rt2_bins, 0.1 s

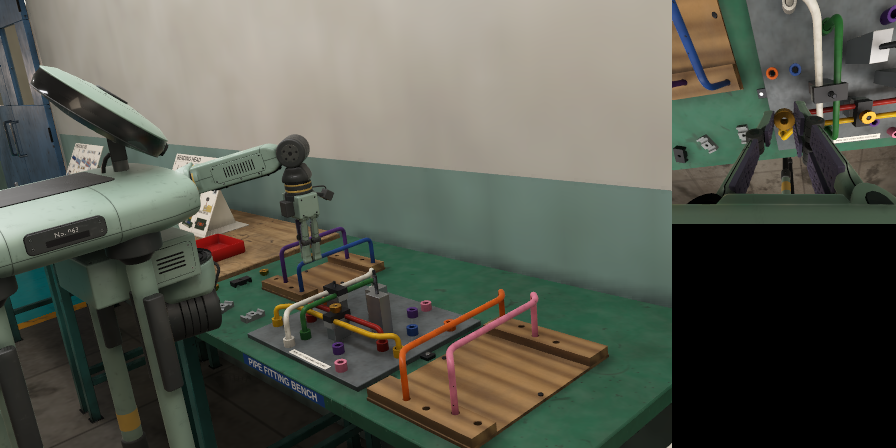R 583 75 160, 0 0 -100, -16 -99 0, 24. Base. Camera -290 -1213 652, 58 77 -27, 77 -62 -13

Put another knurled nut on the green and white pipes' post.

0 128 123 130 129 129 143 252 128 128 128
